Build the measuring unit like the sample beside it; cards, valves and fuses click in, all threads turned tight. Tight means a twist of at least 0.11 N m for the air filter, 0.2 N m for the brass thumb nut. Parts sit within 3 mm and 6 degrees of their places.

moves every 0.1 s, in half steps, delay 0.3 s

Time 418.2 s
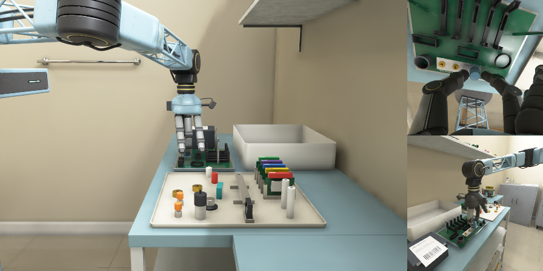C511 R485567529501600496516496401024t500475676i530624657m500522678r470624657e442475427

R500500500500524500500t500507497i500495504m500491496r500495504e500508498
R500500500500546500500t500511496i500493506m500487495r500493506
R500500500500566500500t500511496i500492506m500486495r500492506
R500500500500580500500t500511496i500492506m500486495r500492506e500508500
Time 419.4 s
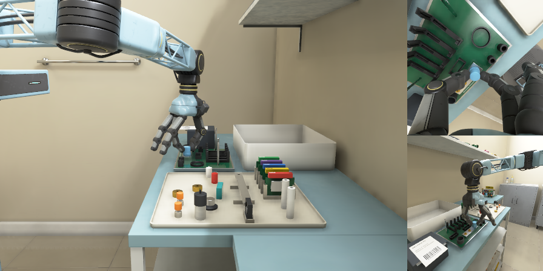C511 R485567529496600498414496450018t500478676i530605671m500519678r470605671e441479426

R500500498500582500500e497506495
R500500498500582500500
R500498498500582500500e494512491
R500500498500580502500
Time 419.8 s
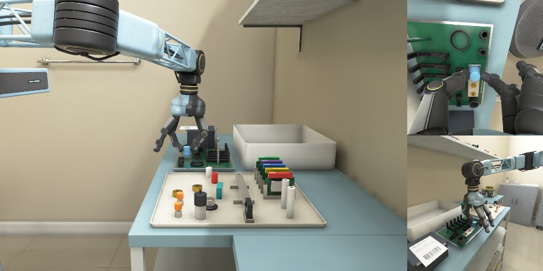C511 R485567529496600501400496509018t500478676i530596676m500519678r470596676e441480425

R500500498500580502500
R500500498500582500500e493506489
R500500498500582500500
R500498498500582500500e494512491
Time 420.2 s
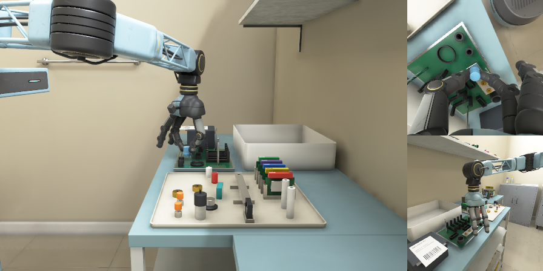C511 R485567529496600503424495564018t500478676i530596676m500519678r470596676e439482423

R500500500500578500500
R500500500500570500500
R500498500500552500500
R500500500500524500500
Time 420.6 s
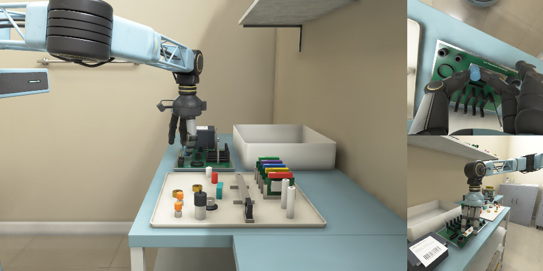C511 R485567529499600505481495598018t500478676i530596676m500519678r470596676e438484421

hold
R500498500500500500500
hold
hold
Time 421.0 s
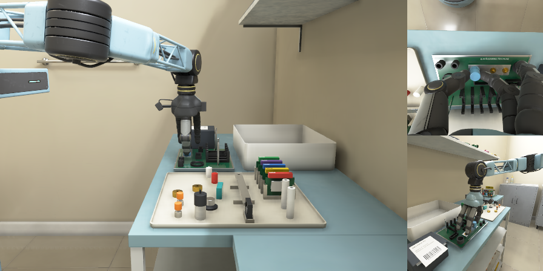C511 R485567529500600505505495600018t500478676i530596676m500519678r470596676e438484421

R500500500500498500500t500506498i500499500m500492497r500499500
R500500500500492500500t500501500i500499500m500499500r500499500
R500498500500474500500t500499500i500501500m500501500r500501500e500502500
R500500500500454500500i500501500r500501500
R500500500500436500500t500499500m500500499e503498505
R500500502500424500500t500499500m500501500
